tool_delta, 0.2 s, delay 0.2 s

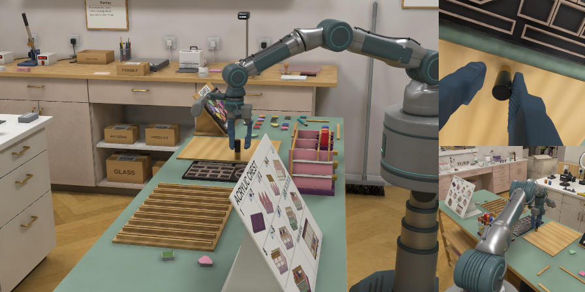R 49 604 1921, 0 100 0, -98 0 19, 35. Base. Camera 1522, 0 30 95, 100 1 0

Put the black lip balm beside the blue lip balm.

R500500500500500500481 B500500500
